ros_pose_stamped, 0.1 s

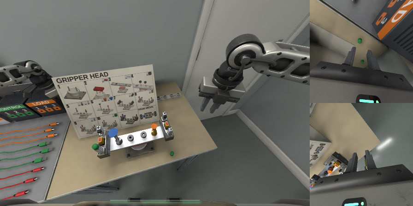R 361 -200 1051, 0 0 -100, -26 -96 0, 24. L 509 471 935, 10 -15 -98, 83 56 0, 34. Base. Head 0 49. Camera 118 0 1360, 66 0 -75, 0 -100 0
right_pose: {position: {x: 0.3607, y: -0.2002, z: 1.0513}, orientation: {x: 0.991, y: -0.133, z: 0.000, w: 0.000}}
right_gripper: {position: 0.0243}
left_pose: {position: {x: 0.5089, y: 0.4706, z: 0.9346}, orientation: {x: 0.466, y: 0.881, z: -0.043, w: 0.078}}
left_gripper: {position: 0.0338}
base: {forward: 0.0000, left: 0.0000, turn_left: 0.000}
head: {pan: 0.000, tilt: 0.851}

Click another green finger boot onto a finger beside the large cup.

right_pose: {position: {x: 0.3607, y: -0.2001, z: 1.0512}, orientation: {x: 0.991, y: -0.133, z: 0.000, w: 0.001}}
left_pose: {position: {x: 0.5068, y: 0.4587, z: 0.9125}, orientation: {x: 0.466, y: 0.880, z: -0.043, w: 0.079}}
head: {pan: 0.000, tilt: 0.850}
